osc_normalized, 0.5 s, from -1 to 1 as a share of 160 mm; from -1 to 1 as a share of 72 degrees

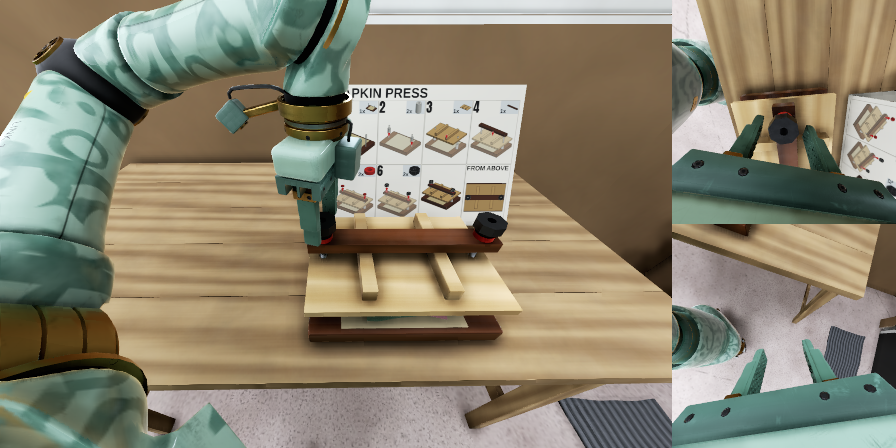R 363 -341 148, 34 25 -91, 87 -45 20, 50. L 417 197 157, 0 0 -100, 96 29 0, 56. Base. Head 34 41. Camera 234 48 356, 62 43 -66, 57 -82 0

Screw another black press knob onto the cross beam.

[0.000, 0.000, 0.000, 0.000, 0.000, 0.000, 0.09, 0.001, -0.001, 0.000, 0.013, 0.003, 0.890, -0.01, 0.000, 0.000, 0.000, 0.000, 0.000]
